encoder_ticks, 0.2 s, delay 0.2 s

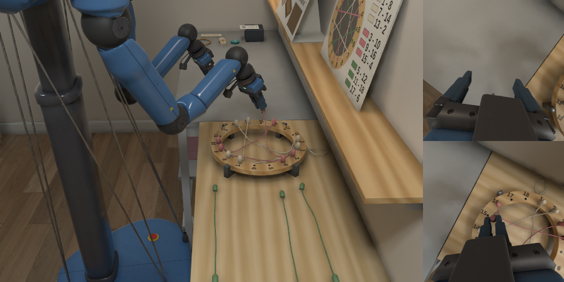R joints -41 22 93 -10 -90 8, 534 126 895, 43 14 -89, 49 -87 10, 13. L joints 34 -10 134 4 -97 -11, 388 404 903, 42 20 -89, 37 -93 -3, 94. Torso joints 651. Base. Camera 215 -1175 1578, 9 84 -53, 99 -12 -2
1583,2298,3109,1933,1023,2138,13,2435,1937,3576,2097,943,1919,94,651,0,0,2048

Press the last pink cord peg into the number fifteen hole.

1575,2222,3079,1943,1248,2218,0,2435,1937,3575,2096,943,1919,94,651,0,0,2048
